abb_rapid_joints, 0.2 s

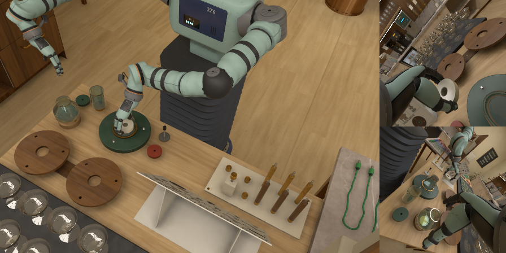R joints 25 72 -12 83 141 -102 -42, 430 -427 235, 1 0 -100, 21 98 1, 81, tips 13 -10 103, 18 89 104, 3 90 105. L joints 87 15 -93 89 74 -95 138, 464 -73 162, 1 0 -100, -99 -10 -1, 49, tips 13 -7 105, 18 -68 105, 4 -68 105. Torso joints 310. Base. Camera 1005 438 1115, -56 -26 -79, -51 85 8
T_ROB_R: MoveAbsJ [24.5,72.2,-12.5,83.0,140.5,-101.9,-41.8], vmax, fine, tool0;
T_ROB_R: g_MoveTo 80.6;
T_ROB_R: Set_thumb [12.7,-10.4,103.3];
T_ROB_R: Set_index [17.8,89.0,104.3];
T_ROB_R: Set_middle [3.4,89.6,105.3];
T_ROB_L: MoveAbsJ [87.4,14.9,-93.1,88.9,74.0,-94.8,137.5], vmax, fine, tool0;
T_ROB_L: g_MoveTo 48.6;
T_ROB_L: Set_thumb [12.7,-6.6,104.6];
T_ROB_L: Set_index [18.1,-68.0,105.0];
T_ROB_L: Set_middle [3.7,-67.5,105.3];
Set_torso [310.1];
Set_base [0.0,0.0,0.0];

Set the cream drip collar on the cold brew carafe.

T_ROB_R: MoveAbsJ [24.6,72.4,-12.4,83.1,140.7,-102.0,-41.7], vmax, fine, tool0;
T_ROB_R: Set_thumb [12.6,-10.3,103.3];
T_ROB_L: MoveAbsJ [89.5,12.5,-93.1,92.4,73.1,-93.0,133.9], vmax, fine, tool0;
T_ROB_L: g_MoveTo 33.6;
T_ROB_L: Set_thumb [13.7,-23.9,102.8];
T_ROB_L: Set_index [17.7,-58.6,104.1];
T_ROB_L: Set_middle [3.7,-61.3,103.4];
Set_torso [308.7];
